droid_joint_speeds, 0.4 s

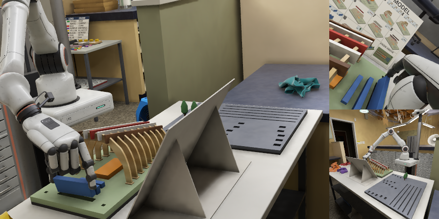R joints 46 34 99 49 43 -113, 592 -354 81, 6 0 -100, 98 17 5, 85, tips 21 -6 178, 21 136 179, 9 64 89, -14 60 80, -31 59 72. Torso joints 484. Base. Camera 1469 -928 575, -64 71 -31, 76 64 -10

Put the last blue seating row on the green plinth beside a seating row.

[0.00, -0.01, 0.01, 0.01, -0.01, -0.01, 0.49, 0.000, 0.000, 0.000, 0.000, 0.000, 0.000, 0.000, 0.000, 0.000, 0.000, 0.000, 0.000, 0.000, 0.000, 0.000, 0.000, 0.000, 0.000, 0.000]
